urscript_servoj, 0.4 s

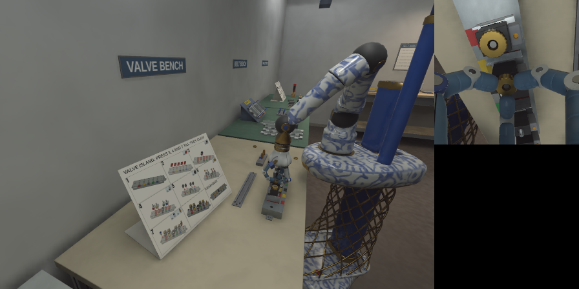R joints -63 40 -50 123 50 40 53, 412 143 93, 0 0 -100, 27 -96 0, 20, tips 0 -19 131, 17 7 132, -14 9 131. Torso joints 594. Base. Camera 758 841 565, -12 -92 -38, -99 12 1
servoj([-1.1046, 0.6968, -0.8690, 2.1476, 0.8720, 0.6962, 0.9271])
rq_move(220)
set_thumb([0.000, -0.019, 0.131])
set_index([0.017, 0.007, 0.132])
set_middle([-0.014, 0.009, 0.131])
set_torso([0.594])
set_base([0.000, 0.000, 0.0000])

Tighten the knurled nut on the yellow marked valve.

servoj([-1.1382, 0.7281, -0.9078, 2.1497, 0.9155, 0.7169, 1.1329])
rq_move(247)
set_thumb([0.000, -0.016, 0.130])
set_index([0.010, 0.010, 0.130])
set_middle([-0.013, 0.004, 0.130])
